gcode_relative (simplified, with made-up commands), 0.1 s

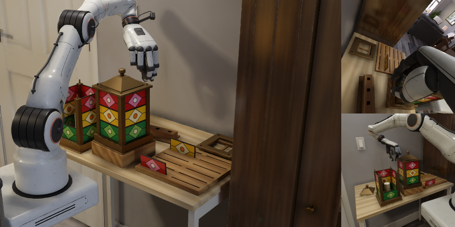R 644 167 246, -4 -6 -100, -29 -95 7, 10, tips 21 50 177, 34 82 178, 9 82 178, -14 57 93, -30 55 84. Base. Camera -649 -1172 850, 68 63 -38, 69 -73 1

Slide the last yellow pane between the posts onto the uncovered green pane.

G91 G1 X0.9 Y-24.3 Z-11.6 A-0.1 B0.0 C-5.8 S10.4
